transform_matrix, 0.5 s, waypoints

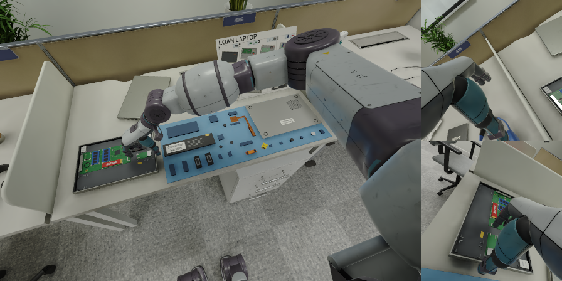R 581 150 803, -9 2 -100, 19 98 0, 61, tips 21 3 155, 22 113 156, 9 54 93. L 642 580 1022, 0 0 -100, -100 0 0, 119, tips 21 13 152, 30 -130 154, 6 -130 154. Base. Head -17 58. Camera 180 -20 1433, 51 -15 -85, -29 -96 0
right matrix: -0.977 0.190 -0.094 0.581 0.189 0.982 0.015 0.150 0.095 -0.003 -0.995 0.803; gripper: 0.061; thumb: 0.021 0.003 0.155; index: 0.022 0.113 0.156; middle: 0.009 0.054 0.093
left matrix: 0.000 -1.000 0.002 0.642 -1.000 0.000 -0.001 0.580 0.001 -0.002 -1.000 1.022; gripper: 0.119; thumb: 0.021 0.013 0.152; index: 0.030 -0.130 0.154; middle: 0.006 -0.130 0.154
base: 0.000 0.000 0.000
head: -0.290 1.009

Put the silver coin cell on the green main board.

right matrix: -0.929 0.357 -0.097 0.565 0.355 0.934 0.040 0.022 0.105 0.003 -0.995 0.802; gripper: 0.044; thumb: 0.022 0.013 0.152; index: 0.023 0.098 0.145
left matrix: 0.001 -1.000 0.000 0.642 -1.000 -0.001 0.000 0.580 0.000 0.000 -1.000 1.022
